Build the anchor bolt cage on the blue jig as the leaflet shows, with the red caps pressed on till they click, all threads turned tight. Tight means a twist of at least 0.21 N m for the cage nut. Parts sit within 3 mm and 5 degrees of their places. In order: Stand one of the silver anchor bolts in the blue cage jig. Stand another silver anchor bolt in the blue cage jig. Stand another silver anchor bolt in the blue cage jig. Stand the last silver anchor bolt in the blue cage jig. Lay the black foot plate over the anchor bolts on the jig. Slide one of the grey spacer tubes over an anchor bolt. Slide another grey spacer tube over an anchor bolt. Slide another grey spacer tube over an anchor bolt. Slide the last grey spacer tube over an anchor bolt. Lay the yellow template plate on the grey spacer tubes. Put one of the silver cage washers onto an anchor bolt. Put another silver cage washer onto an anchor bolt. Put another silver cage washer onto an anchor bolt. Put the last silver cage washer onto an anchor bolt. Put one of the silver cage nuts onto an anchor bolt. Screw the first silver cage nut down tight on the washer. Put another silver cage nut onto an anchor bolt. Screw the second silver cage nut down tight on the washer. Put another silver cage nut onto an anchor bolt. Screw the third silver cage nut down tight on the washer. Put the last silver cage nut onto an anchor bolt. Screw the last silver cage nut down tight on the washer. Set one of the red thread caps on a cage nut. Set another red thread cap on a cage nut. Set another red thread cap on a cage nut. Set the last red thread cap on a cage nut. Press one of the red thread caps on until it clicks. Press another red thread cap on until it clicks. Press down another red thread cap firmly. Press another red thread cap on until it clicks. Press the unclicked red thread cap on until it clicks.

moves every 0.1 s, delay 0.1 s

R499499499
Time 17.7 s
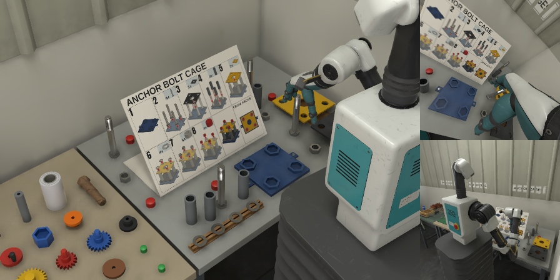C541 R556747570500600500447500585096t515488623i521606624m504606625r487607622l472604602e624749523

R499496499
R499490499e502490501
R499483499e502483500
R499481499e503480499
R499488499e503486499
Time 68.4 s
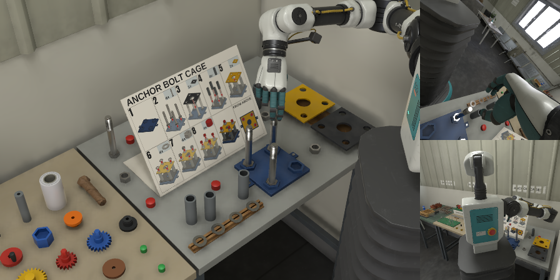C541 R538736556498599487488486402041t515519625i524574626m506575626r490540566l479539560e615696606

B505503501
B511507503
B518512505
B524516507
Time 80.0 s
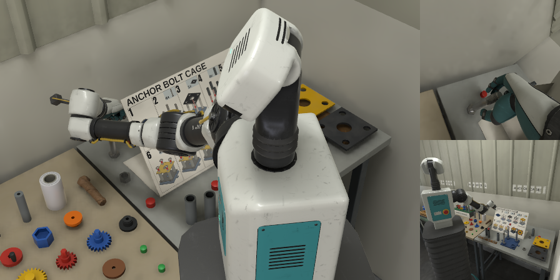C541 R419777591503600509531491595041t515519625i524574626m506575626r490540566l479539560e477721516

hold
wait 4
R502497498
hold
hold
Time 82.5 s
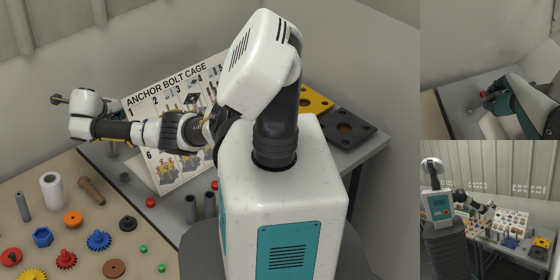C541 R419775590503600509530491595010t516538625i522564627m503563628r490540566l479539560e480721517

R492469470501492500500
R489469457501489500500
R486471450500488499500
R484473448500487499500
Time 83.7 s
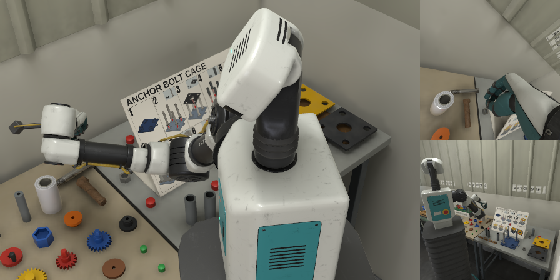C541 R403748539499599513485487598000t512543623i521555624m504552624r490540566l479539560e483733506

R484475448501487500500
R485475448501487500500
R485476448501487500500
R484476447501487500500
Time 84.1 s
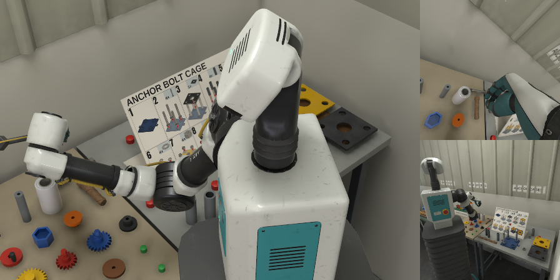C541 R397739519497599514468485594000t512543623i521555624m504552624r490540566l479539560e475738489

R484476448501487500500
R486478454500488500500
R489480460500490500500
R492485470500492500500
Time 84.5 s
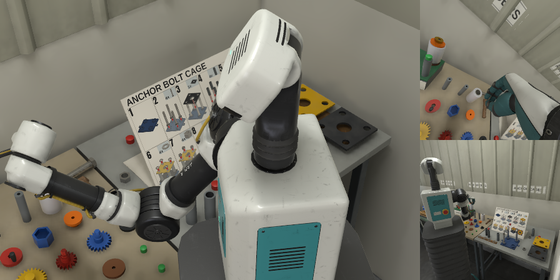C541 R391730500495599515453484587000t512543623i521555624m504552624r490540566l479539560e467738470

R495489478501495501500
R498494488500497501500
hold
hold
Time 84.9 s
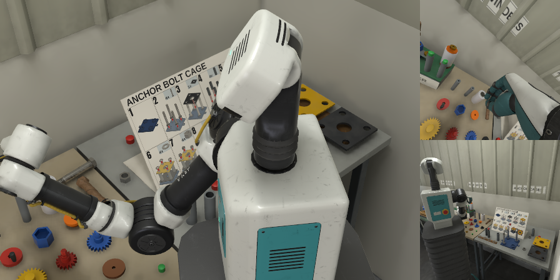C541 R389727493493599515447484584000t512543623i521555624m504552624r490540566l479539560e464737460

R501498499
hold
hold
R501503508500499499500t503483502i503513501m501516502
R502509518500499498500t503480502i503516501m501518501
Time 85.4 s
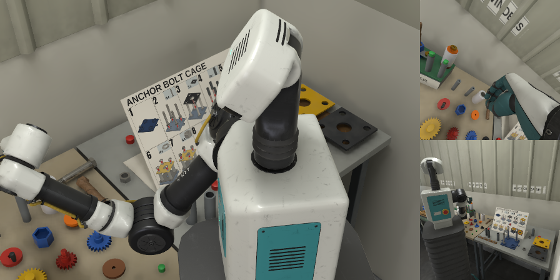C541 R389727493493599514447484583000t512542623i521556624m504552624r490540566l479539560e464737461

R503517531499498497500m502517501
R503522539499497497500
R503526546498497497500
R503528550498497497500
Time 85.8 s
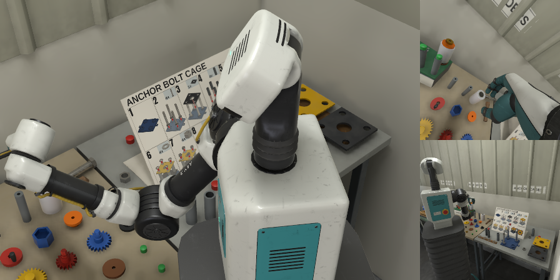C541 R389733503496599513445487582033t515523625i524571625m506571625r490540566l479539560e467738473

R504528551498497496500
R504528551499496496500
R503529550499496496500
R503530551499496496500
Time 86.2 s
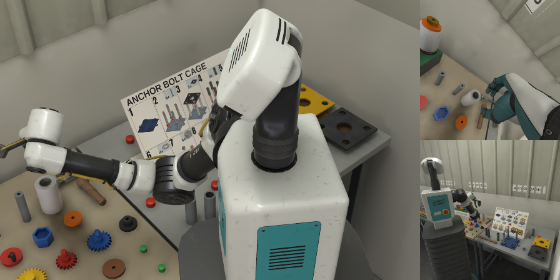C541 R390745523501599511441492580034t515523625i524571625m507572625r490540566l479539560e476736495

R503529551498497496500
R503529552499497496500
R503529551499497496500
R503529551499496496500
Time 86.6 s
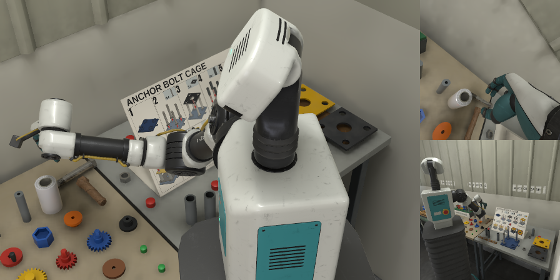C541 R391759546507599508436498577034t515522625i524571625m507572625r490540566l479539560e482728511

R503526546499497497500
R502522540500497497500
R502517529500498498500
R501511521500498499500
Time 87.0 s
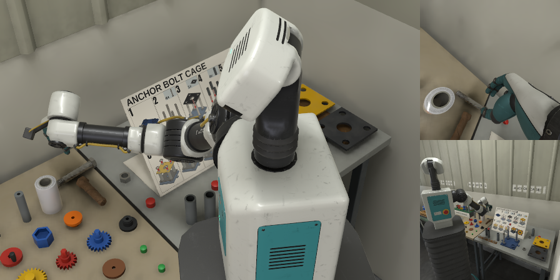C541 R392769564512599507433503574034t515522625i524571625m507572625r490540566l479539560e479724514

R501505510
hold
R501498499501500500500
hold
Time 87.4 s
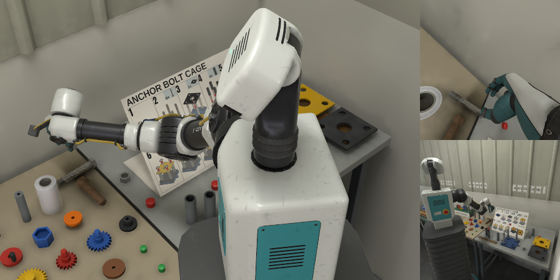C541 R392772568512599507432503573034t515522625i524571625m507572625r490540566l479539560e478723514

hold
R501501498
R501507499e498507500
R501516499e498516500
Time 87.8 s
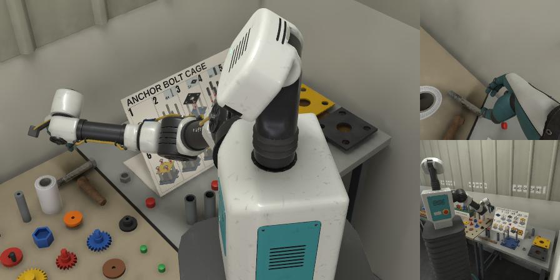C541 R392772568512599507432503574034t515522625i524571625m507572625r490540566l479539560e478723514

R501524499e498524500
R501528499e498527499
R501525499e498525500
R501521499e499523501
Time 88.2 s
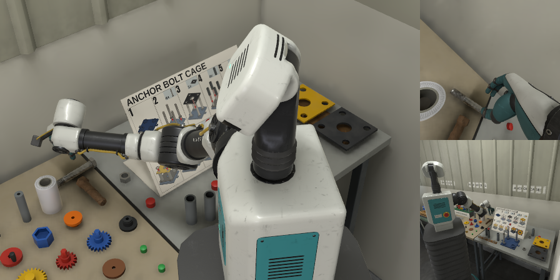C541 R392781568513599507432503574034t515522625i524571625m507572625r490540566l479539560e477731513

R501518499e499522502
R501516499e499521503
R501510499e500518505
R500502499
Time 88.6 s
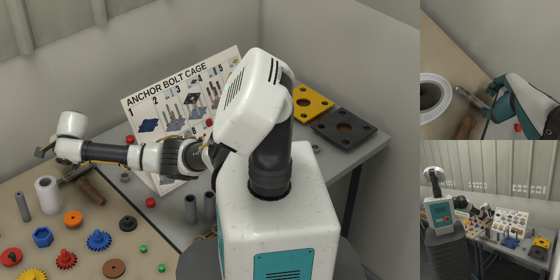C541 R392791568513599507432503574034t515522625i524571625m507572625r490540566l479539560e478742514

hold
hold
hold
hold
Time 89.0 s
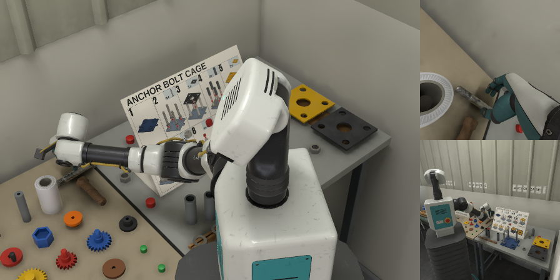C541 R392791568512599507432503574034t515522625i524571625m507572625r490540566l479539560e478743515

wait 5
R501499499
hold
hold
hold
R503506499
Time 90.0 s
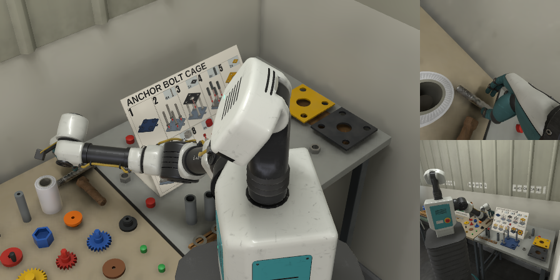C541 R392791568513599507432503574034t515522625i524571625m507572625r490540566l479539560e478743515

R504513499499500500500
R504520499
R501520499
R501517499
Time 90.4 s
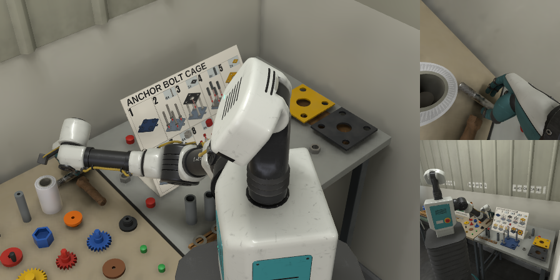C541 R393798568513599506432504574034t515522625i524571625m507572625r490540566l479539560e477744513

R501511498
R501505499
R501501499
hold
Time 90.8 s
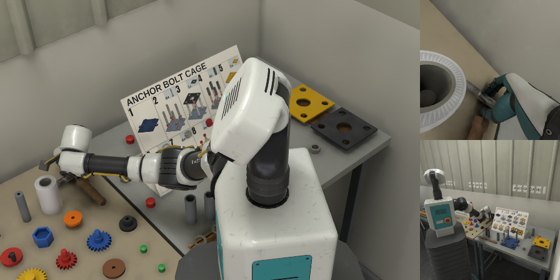C541 R393801568512599506432504573034t515522625i524571625m507572625r490540566l479539560e477745511

hold
Rt501514500i497499500m497491502
Ri497492501
Rm498490501
Rt501507499m500490498
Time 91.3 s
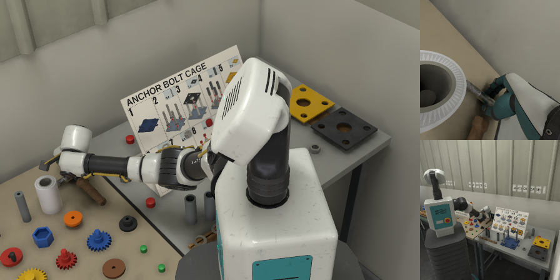C541 R393801568512599507432503573019t516532625i521568626m504564627r490540566l479539560e477745511

Rt501510497m501487496
Rt501513496i500499500m501487496
Rt500516495
Rt500518494
